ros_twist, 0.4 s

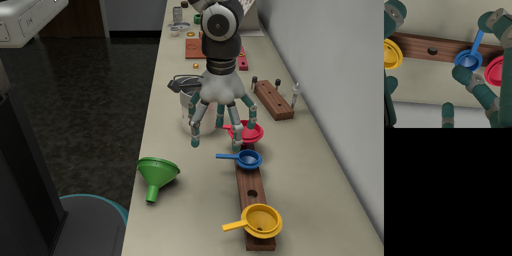R 587 -153 969, 2 0 -100, 72 69 1, 93, tips 0 -75 147, 59 -19 150, 7 10 143, -44 61 147, -72 -23 147. Base. Camera 526 -740 1413, 0 80 -61, 100 0 0

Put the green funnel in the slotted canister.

twist: {linear: {x: -0.063, y: 0.028, z: -0.018}, angular: {x: -0.08, y: 0.18, z: -0.02}}
gripper: {position: 0.089}
thumb: {thumb_x: 0.000, thumb_y: 0.000, thumb_z: 0.000}
index: {index_x: 0.018, index_y: -0.007, index_z: -0.006}
middle: {middle_x: -0.021, middle_y: -0.027, middle_z: -0.019}
ring: {ring_x: 0.000, ring_y: 0.000, ring_z: 0.000}
little: {little_x: 0.000, little_y: 0.000, little_z: 0.000}
cmd_vel: {linear: {x: 0.000, y: 0.000}, angular: {z: 0.000}}
